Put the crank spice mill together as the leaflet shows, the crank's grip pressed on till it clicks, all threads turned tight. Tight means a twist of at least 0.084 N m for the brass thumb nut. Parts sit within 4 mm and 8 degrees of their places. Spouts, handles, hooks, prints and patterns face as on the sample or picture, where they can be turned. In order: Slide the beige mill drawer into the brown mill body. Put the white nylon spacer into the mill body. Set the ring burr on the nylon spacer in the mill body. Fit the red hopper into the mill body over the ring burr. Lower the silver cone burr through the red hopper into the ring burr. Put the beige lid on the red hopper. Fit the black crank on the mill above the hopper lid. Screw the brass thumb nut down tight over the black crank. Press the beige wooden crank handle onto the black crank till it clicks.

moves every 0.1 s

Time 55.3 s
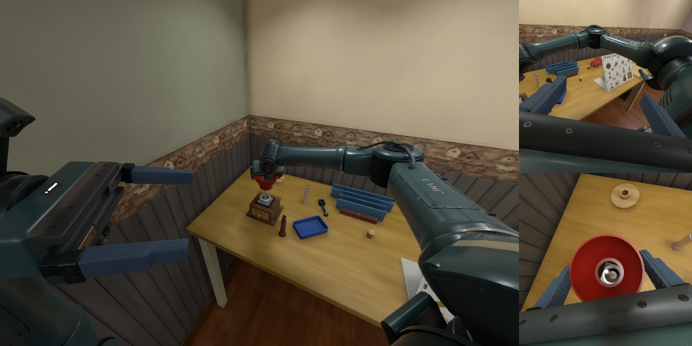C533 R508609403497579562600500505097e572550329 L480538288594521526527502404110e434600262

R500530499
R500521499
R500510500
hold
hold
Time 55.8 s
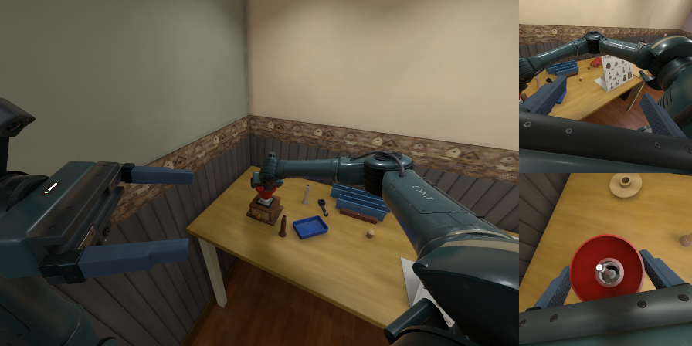C533 R508619403497579562600500505097e570554329 L480538288594521526527502404110e434600262

hold
R500504499
R500508499
R500510499
R500509500
R500507500
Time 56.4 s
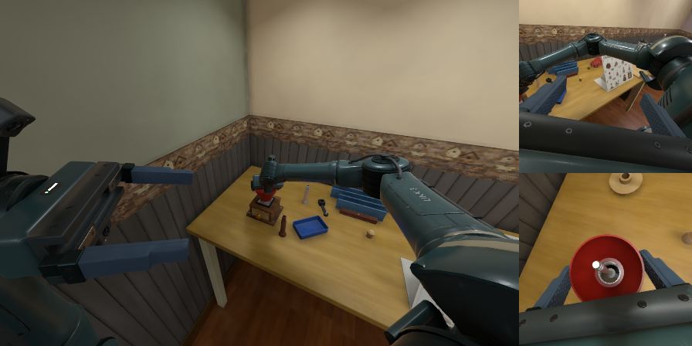C533 R508622402497579562600500505097e570556329 L480538288594521526527502404110e434600262

R500506500
hold
hold
hold
R500500500500500500512
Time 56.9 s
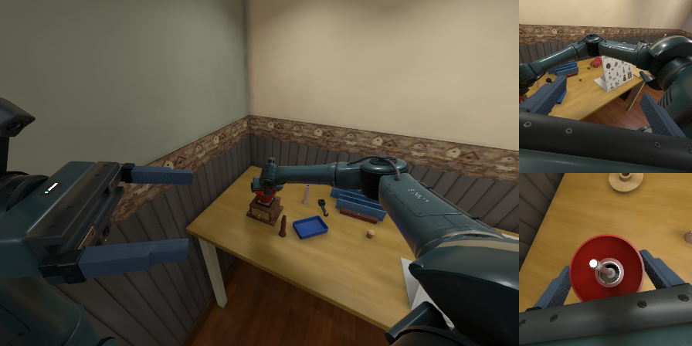C533 R508624403497579562600500505097e569557329 L480538288594521526527502404110e434600262

hold
hold
hold
R500499498
R501492493e505492500
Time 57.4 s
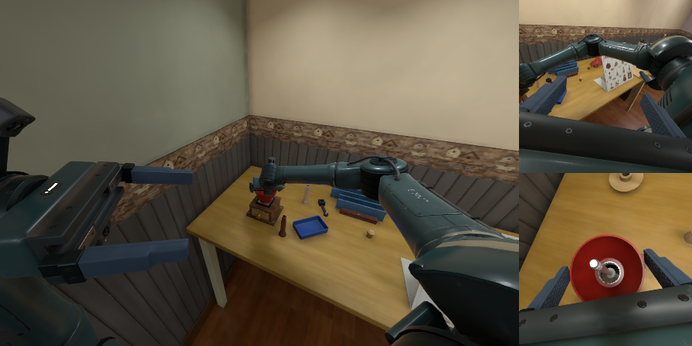C533 R508624402497579562600500505109e569557329 L480538288594521526527502404110e434600262

R501484488
R502481486
R505483486
R516483488
R529485490500500500460
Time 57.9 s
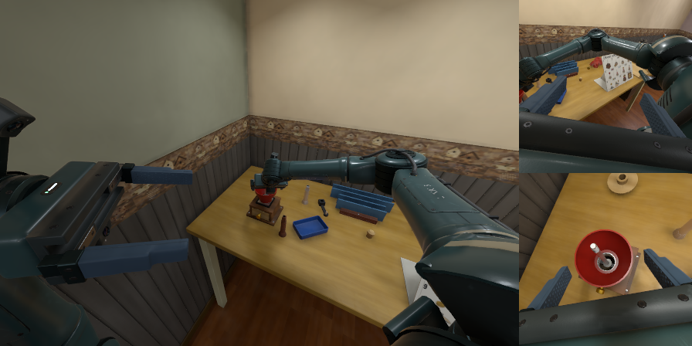C533 R510616396497579562600500505109e577552328 L480538288594521526527502404110e434600262

R546490495500500500460
R555496501500500500460
R558507510500500500460
R556517518500500500460e525500484
R554524524500500500460e516501489
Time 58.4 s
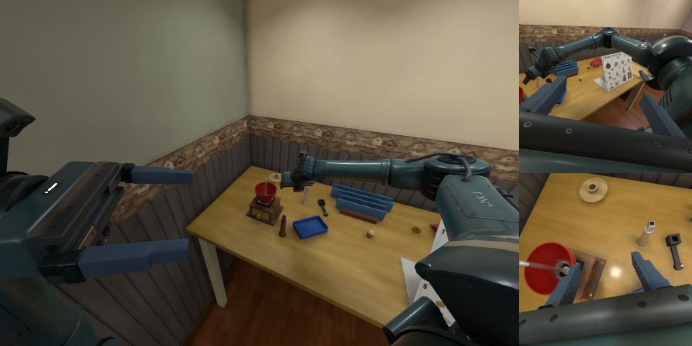C532 R535615397497578562600500505075e595550318 L480538288594521526527502404110e434600262

R549525526500500500467
R542524525
R534521521501500500500
R522516516
R513511511
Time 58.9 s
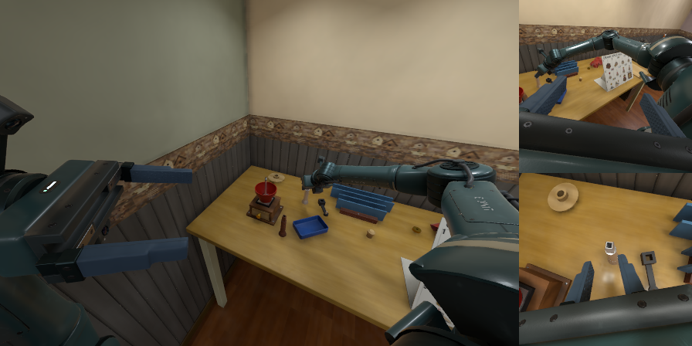C533 R558627409496578562600500505037e596553317 L480537288594521526527502404110e434599262

R505506505
R501502501
hold
hold
R500508506
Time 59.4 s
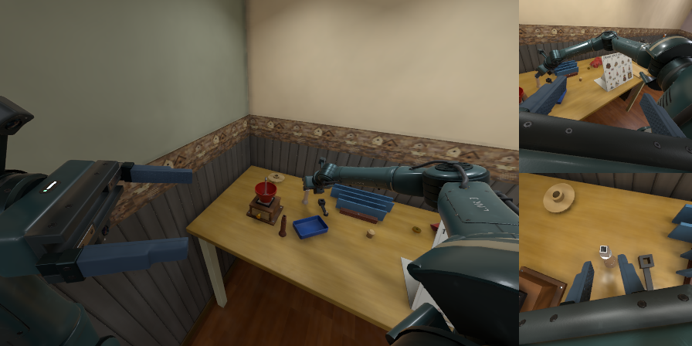C533 R560629411497578563600500505037e596554317 L480537288594521526527502404110e434599262

R500516512
R499521515
R499519515
R499515512
R500510509
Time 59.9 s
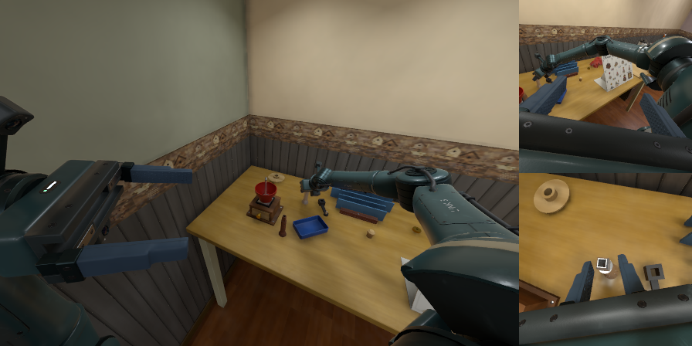C533 R559638418496578562600500506037e587559322 L480537288594521526527502404110e434599262

R500506504
hold
hold
R500500500500500500472
hold
